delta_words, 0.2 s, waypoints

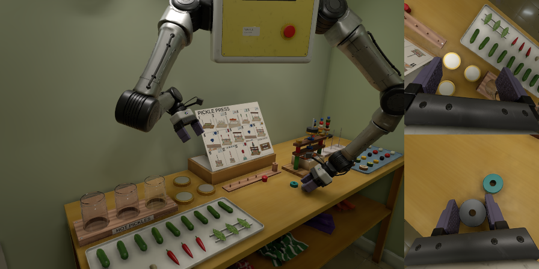R 465 560 1004, -69 71 13, 19 0 98, 45. L -36 314 966, 52 79 -32, -50 -2 -86, 94. Base. Camera 594, 0 31 95, 100 0 0

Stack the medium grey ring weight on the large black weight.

R right 8 up 37 away 12 ccw 1 close 10 L right 0 B500500500
